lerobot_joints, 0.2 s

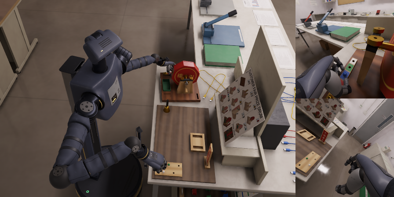R joints 73 82 -67 131 71 -66 37, 449 -293 324, 0 0 -100, 97 25 0, 46, tips 15 5 125, 15 88 125, 6 44 74, -10 40 66, -21 39 59. L joints -25 30 51 78 56 -40 22, 295 704 38, 51 -18 -84, -34 -94 0, 15, tips 17 -25 106, 17 -68 108, 7 -44 73, -10 -41 63, -22 -40 56. Torso joints 755. Base. Camera 620 -974 1535, -21 66 -73, 95 32 2
{"right_j1.pos": 73.0, "right_j2.pos": 82.3, "right_j3.pos": -66.9, "right_j4.pos": 130.7, "right_j5.pos": 71.3, "right_j6.pos": -65.7, "right_j7.pos": 36.9, "right_grip.pos": 48, "right_thumb_x.pos": 15.3, "right_thumb_y.pos": 5.3, "right_thumb_z.pos": 124.7, "right_index_x.pos": 15.4, "right_index_y.pos": 88.4, "right_index_z.pos": 125.4, "right_middle_x.pos": 6.0, "right_middle_y.pos": 43.8, "right_middle_z.pos": 74.3, "right_ring_x.pos": -9.9, "right_ring_y.pos": 40.3, "right_ring_z.pos": 66.0, "right_little_x.pos": -21.3, "right_little_y.pos": 38.9, "right_little_z.pos": 59.4, "left_j1.pos": -25.3, "left_j2.pos": 29.5, "left_j3.pos": 51.1, "left_j4.pos": 77.8, "left_j5.pos": 56.4, "left_j6.pos": -39.5, "left_j7.pos": 21.5, "left_grip.pos": 16, "left_thumb_x.pos": 17.4, "left_thumb_y.pos": -25.1, "left_thumb_z.pos": 106.3, "left_index_x.pos": 17.4, "left_index_y.pos": -67.6, "left_index_z.pos": 107.7, "left_middle_x.pos": 6.7, "left_middle_y.pos": -43.5, "left_middle_z.pos": 72.7, "left_ring_x.pos": -9.7, "left_ring_y.pos": -41.3, "left_ring_z.pos": 63.0, "left_little_x.pos": -21.6, "left_little_y.pos": -39.6, "left_little_z.pos": 55.8, "t1.pos": 755.3, "forward.pos": 0.0, "left.pos": 0.0, "turn_left.pos": 0.0}

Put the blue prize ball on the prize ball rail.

{"right_j1.pos": 73.0, "right_j2.pos": 82.3, "right_j3.pos": -66.9, "right_j4.pos": 130.7, "right_j5.pos": 71.3, "right_j6.pos": -65.7, "right_j7.pos": 36.9, "right_grip.pos": 48, "right_thumb_x.pos": 15.2, "right_thumb_y.pos": 4.7, "right_thumb_z.pos": 124.7, "right_index_x.pos": 15.4, "right_index_y.pos": 88.4, "right_index_z.pos": 125.4, "right_middle_x.pos": 6.0, "right_middle_y.pos": 43.8, "right_middle_z.pos": 74.3, "right_ring_x.pos": -10.0, "right_ring_y.pos": 40.4, "right_ring_z.pos": 66.1, "right_little_x.pos": -21.1, "right_little_y.pos": 39.5, "right_little_z.pos": 58.7, "left_j1.pos": -25.4, "left_j2.pos": 29.5, "left_j3.pos": 51.1, "left_j4.pos": 78.0, "left_j5.pos": 56.3, "left_j6.pos": -39.6, "left_j7.pos": 21.6, "left_grip.pos": 14, "left_thumb_x.pos": 17.4, "left_thumb_y.pos": -27.1, "left_thumb_z.pos": 106.3, "left_index_x.pos": 17.3, "left_index_y.pos": -66.2, "left_index_z.pos": 107.5, "left_middle_x.pos": 6.7, "left_middle_y.pos": -43.4, "left_middle_z.pos": 73.5, "left_ring_x.pos": -9.7, "left_ring_y.pos": -41.3, "left_ring_z.pos": 65.0, "left_little_x.pos": -21.2, "left_little_y.pos": -39.6, "left_little_z.pos": 56.8, "t1.pos": 755.3, "forward.pos": 0.0, "left.pos": 0.1, "turn_left.pos": 0.0}
